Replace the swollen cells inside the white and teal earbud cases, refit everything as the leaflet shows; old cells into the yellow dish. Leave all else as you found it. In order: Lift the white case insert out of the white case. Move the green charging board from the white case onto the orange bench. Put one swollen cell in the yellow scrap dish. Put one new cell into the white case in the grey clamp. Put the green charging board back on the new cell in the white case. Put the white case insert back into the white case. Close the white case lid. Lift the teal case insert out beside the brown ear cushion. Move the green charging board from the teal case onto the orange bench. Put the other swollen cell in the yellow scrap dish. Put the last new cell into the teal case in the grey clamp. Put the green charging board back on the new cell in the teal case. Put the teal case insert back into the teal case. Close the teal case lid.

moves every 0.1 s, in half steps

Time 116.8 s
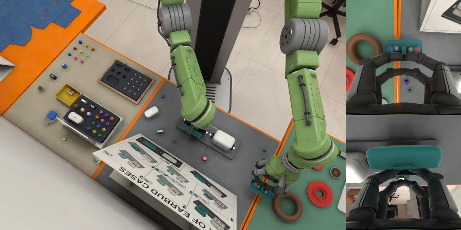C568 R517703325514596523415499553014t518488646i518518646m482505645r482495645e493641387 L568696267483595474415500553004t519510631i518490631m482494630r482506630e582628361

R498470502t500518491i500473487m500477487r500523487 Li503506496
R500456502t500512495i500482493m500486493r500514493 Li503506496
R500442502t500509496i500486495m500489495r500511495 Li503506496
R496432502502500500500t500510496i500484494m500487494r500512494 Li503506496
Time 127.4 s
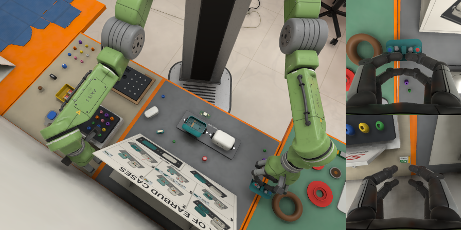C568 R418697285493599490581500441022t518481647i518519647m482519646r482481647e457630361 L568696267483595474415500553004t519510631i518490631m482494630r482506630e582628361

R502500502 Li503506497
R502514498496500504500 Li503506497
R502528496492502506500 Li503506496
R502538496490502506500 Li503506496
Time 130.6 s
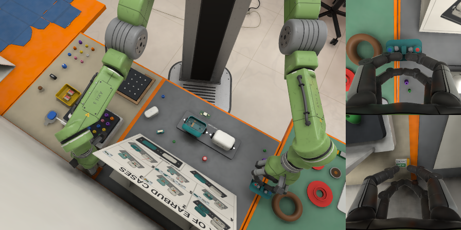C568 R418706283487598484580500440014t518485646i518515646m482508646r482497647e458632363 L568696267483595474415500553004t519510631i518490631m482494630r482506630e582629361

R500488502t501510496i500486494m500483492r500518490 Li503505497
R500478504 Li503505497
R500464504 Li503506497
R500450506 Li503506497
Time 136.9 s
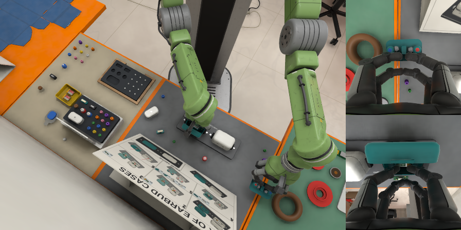C568 R516703326511598518414500551014t519485646i518515646m482507646r482498646e493645390 L568696267483595474415500553004t519510631i518490631m482494630r482506630e582629361

Rt500503499i500494498m500501498r500496497 Li503506497
Rt500497501i500502501m500511501r500484500 Li503506496
Ri500503501m500512501r500485501 Li503506496
Rt500497501 Li503506497
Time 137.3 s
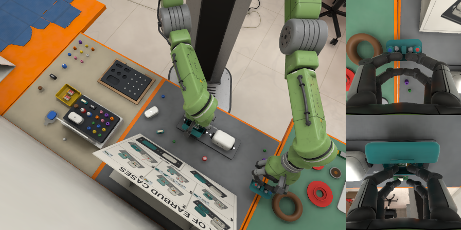C568 R517703326511598518414500551017t519483646i518516646m482516646r482484646e493645390 L568696267483595474415500553004t519510631i518490631m482494630r482506630e582629361

Ri500503501r500495501 Li503505497
R498500502m500501500r500499500 Li503505497
R498498504 Li503506497
R498490504i500503500 Li503506497
R500482506m500499500r500501500 Li503506497
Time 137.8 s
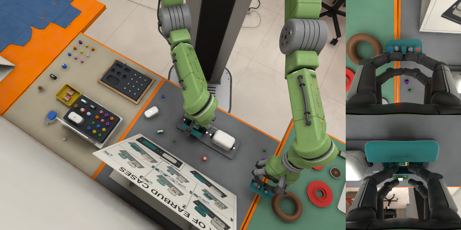C568 R516702326511598518414500551020t519482647i518518647m482519646r482482646e493645390 L568696267483595474415500553004t519510631i518490631m482494630r482506630e582629361

R502474508i500501500 Li503506496
R510474520496500502500t500501500i500499500 Li503506496
R527482539488500506500t500505498i500493498m500494498r500506498 Li503506497
R539496557484500510500t500501500i500499500m500499500r500501500 Li503505497
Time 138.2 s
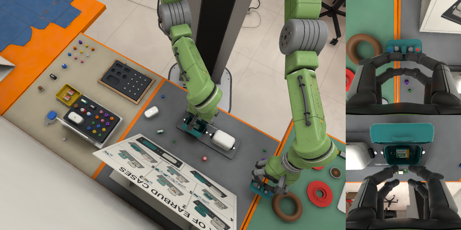C568 R519698330509599514414500551018t519484646i518518646m482517646r482484646e493645396 L568696267483595474415500553004t519510631i518490631m482494630r482506630e582629361

R543502561480502512500i500499500 Li503505497
R537508551482502510500 Li503506497
R521516532488502506500 Li503506497
R506520512494500504500 Li503506497
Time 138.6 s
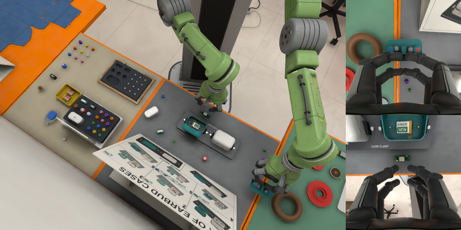C568 R527699340501600502415500552017t519484647i518517646m482516646r482484646e492649407 L568696267483595474415500553004t519510631i518490631m482494630r482506630e582629361

Li503506496
Li503506496
R500498502 Li503506497
Li503505497
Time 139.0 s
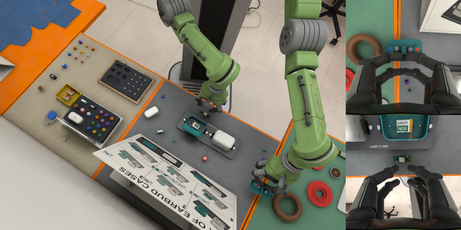C568 R527701340500600501415500552017t519484647i518517646m482516646r482484646e492649408 L568696267483595474415500553004t519510631i518490631m482494630r482506630e582629361

R498502500 Li503505497
R496512494498502500500 Li503506497
R496520488 Li503506497
R496524490 Li503506497
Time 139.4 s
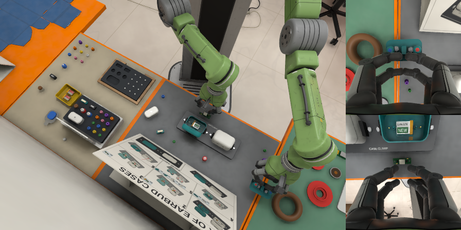C568 R526703339500600500415500553017t519484647i518517646m482517646r482484646e492650407 L568696267483595474415500553004t519510631i518490631m482494630r482506630e582629361

R496522494 Li503506497
R498520500 Li503506496
R500514500 Li503506496
R500508504 Li503506497
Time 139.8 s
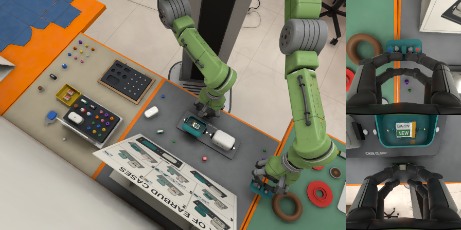C568 R526708337500600500415500553017t519484647i518517646m482517646r482484646e493651407 L568696267483595474415500553004t519510631i518490631m482494630r482506630e582629361

Li503505497
Li503505497
Rt500505500i500496500m500496500r500504500 Li503506497
Li503506497
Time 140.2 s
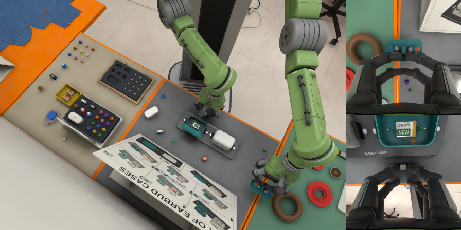C568 R526708338500600500415500553013t519486647i518515646m482515646r482485646e492651407 L568696267483595474415500553004t519510631i518490631m482494630r482506630e582629361

Rt500505500i500495500m500496500r500505500 Li503506497
Rt500499500i500501500m500496500r500505500 Li503506496
Ri500501500m500496500r500505500 Li503506496
Rm500496500r500505500 Li503506497
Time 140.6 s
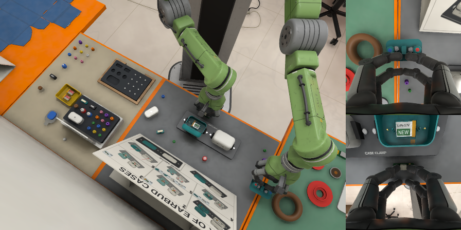C568 R526708338500600500415500553012t519487647i518515647m482510646r482491647e492651407 L568696267483595474415500553004t519510631i518490631m482494630r482506630e582629361

Rm500495500r500505500 Li503505497
Rm500495500r500504500 Li503505497
Rm500495500 Li503506497
Rt500507497i500490496m500491495r500510495 Li503506497
Rt500515493i500478490m500480488r500521488 Li503506497
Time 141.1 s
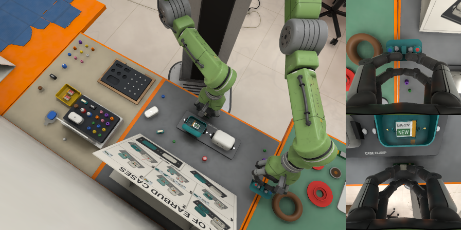C568 R526708338500600500415500553011t519487646i518514646m482506647r482494647e492651407 L568696267483595474415500553004t519510631i518490631m482494630r482506630e582629361

Rt500522489i500469483m500471480r500531479 Li503506497
Rt500516492i500476488m500477486r500525485 Li503506496
R498502502t500511495i500483491m500479488r500522487 Li503506496
Ri500482491m500478488r500523487 Li503506497
R498500502t500512494i500481490m500477487r500525486 Li503505497
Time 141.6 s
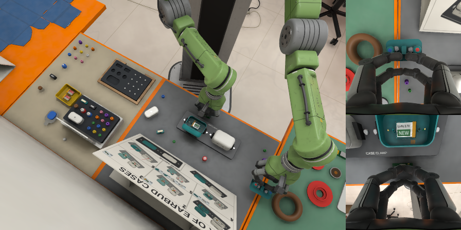C568 R526708338500600500415500553000t519493644i518508644m482505645r482495646e492651407 L568696267483595474415500553004t519510631i518490631m482494630r482506630e582629361

Rt500513493i500480489m500476485r500526484 Li503505497
Rt500514493i500478488m500475485r500527484 Li503506497
R500500502t500515492i500477487m500474484r500528483 Li503506497
Rt500516491i500476486m500473482r500529481 Li503506497
Li503506497
Li503506497
Li503506496
Li503506496
Li503505497
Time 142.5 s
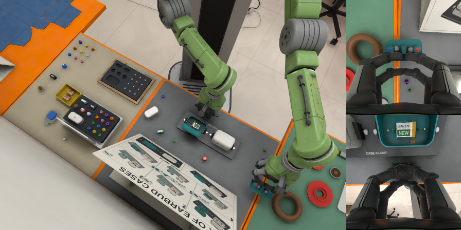C568 R526708338500600500415500553000t519493644i518508644m482505645r482496646e492651407 L568696267483595474415500553004t519510631i518490631m482494630r482506630e582629361

R498496502 Li503505497
R498486502 Li503505497
R496470496 Li503506497
R488450488 Li503506497
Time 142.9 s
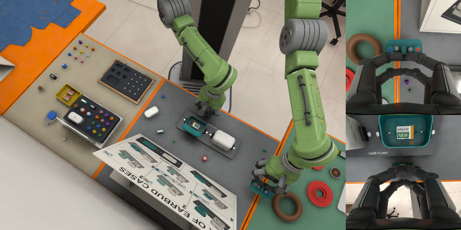C568 R525703337500600500415500553000t519493644i518508644m482505645r482496646e493650407 L568696267483595474415500553004t519510631i518490631m482494630r482506630e582629361

R481440478 Li503506497
R475450471 Li503506497
R469470465 Li503506497
R463498459 Li503506497
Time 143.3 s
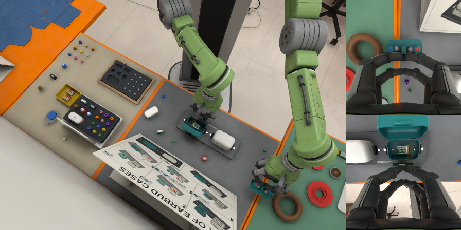C568 R519695330500600500415500553000t519493644i518508644m482505645r482496646e493647402 L568696267483595474415500553004t519510631i518490631m482494630r482506630e582629361

R467516461 Li503506496
R477524475 Li503506496
R490522488 Li503505497
R496512498498502500500 Li503505497
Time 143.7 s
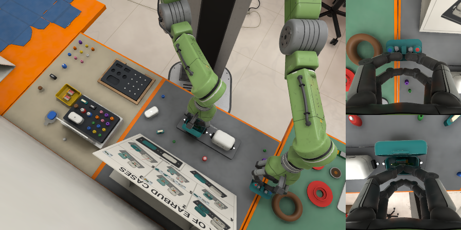C568 R515700325500600501415500553000t519493644i518508644m482505645r482496646e493647398 L568696267483595474415500553004t519510631i518490631m482494630r482506630e582629361

Li503505497
R498498504498500500500 Li503506497
Li503506497
Li503506497
Li503506497
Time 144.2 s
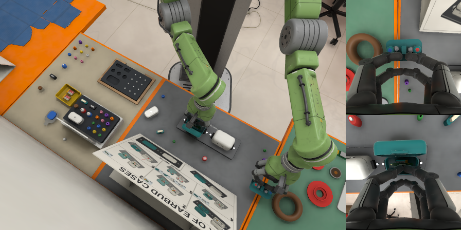C568 R515700325500600500415500553000t519493644i518508644m482505645r482496646e493647398 L568696267483595474415500553004t519510631i518490631m482494630r482506630e582629361

Li503506497
R500500500 Li503505497
Li503505497
R498500502 Li503506497
Li503506496
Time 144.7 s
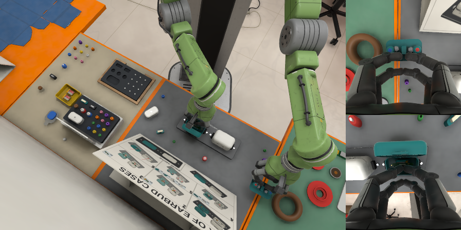C568 R515700325500600500415500553000t519493644i518508644m482505645r482496646e493647398 L568696267483595474415500553004t519510631i518490631m482494630r482506630e582629361

Li503506496
Li503506497
R500502502 Li503505497
R502508502 Li503505497
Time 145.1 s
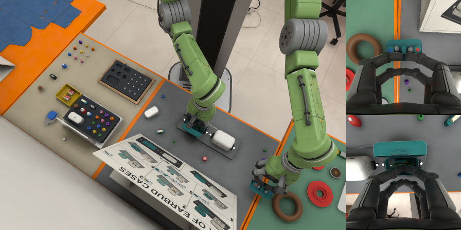C568 R515700324500600500415500553000t519493644i518508644m482505645r482496646e493647398 L568696267483595474415500553004t519510631i518490631m482494630r482506630e582629361

R502510502 Li503506497
R500508502m500472482 Li503506497
Rt500512493i500480489m500478487r500523486 Li503506497
Rt500502499i500494497m500494496r500506495 Li503506497
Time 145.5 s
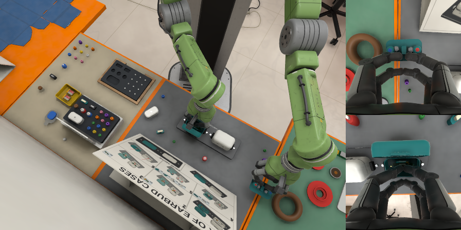C568 R515702324500600500415500553000t519492644i518508644m482505645r482495646e493648398 L568696267483595474415500553004t519510631i518490631m482494630r482506630e582629361

Rt500493502i500506502m500508501r500491501 Li503506497
Rt500491502i500509502m500511501r500488501 Li503506497
Rt499491503i500511503 Li503506496
Rt500496501i500506501m500506501 Li503506496
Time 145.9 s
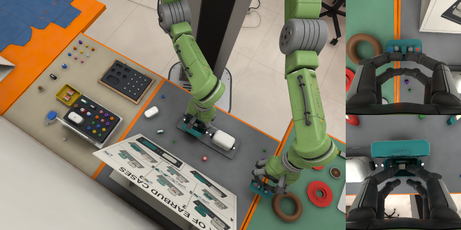C568 R515702325500600499415500553017t518483647i518516647m482515646r482485646e493648398 L568696267483595474415500553004t519510631i518490631m482494630r482506630e582629361

Rt500499500 Li503505497
Li503505497
R500502502500498500500 Li503505497
R502504500 Li503506497
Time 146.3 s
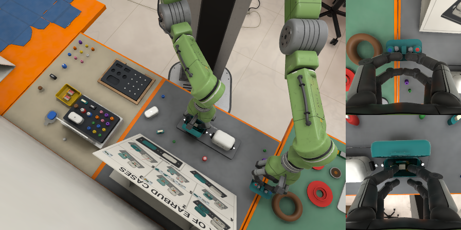C568 R515702324500600500415500553018t519483646i518517646m482516646r482483647e493648398 L568696267483595474415500553004t519510631i518490631m482494630r482506630e582629361

R502504500 Li503506497
R500500502 Li503506497
R500488504 Li503505497
R500476506 Li503506497
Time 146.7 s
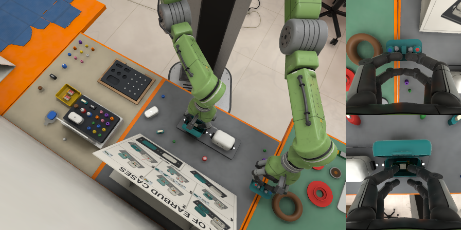C568 R516701325500600500415500553018t519484646i518517646m482516646r482483647e493648398 L568696267483595474415500553004t519510631i518490631m482494630r482506630e582629361

R504468512 Li503506497
R508468516 Li503506497
R508478514 Li503506497
Li503506497
